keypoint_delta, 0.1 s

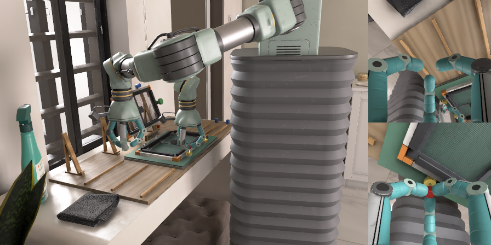R 4 446 1182, 1 100 0, 41 -1 91, 9, tips 0 -12 131, 11 7 132, -11 7 132. L -184 361 974, 0 100 0, -90 0 44, 22, tips 0 19 133, 16 -10 133, -17 -10 133. Base. Camera 504, -1 28 96, 100 3 0

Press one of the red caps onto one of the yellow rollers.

R500506500498501496501501505t500520483i474485472m526485472 L500500500t500500500i500500500m500500500 B500500500
